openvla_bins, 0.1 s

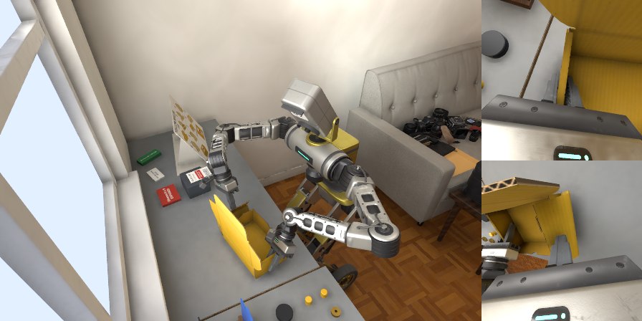R -32 183 1200, 27 90 34, -49 -18 85, 0. L 106 381 1080, -37 90 22, -49 -39 78, 15. Base. Camera 1000, -8 -78 -62

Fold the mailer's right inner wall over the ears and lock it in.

130 131 128 127 129 127 70 128 128 128 128 128 128 27 128 128 128
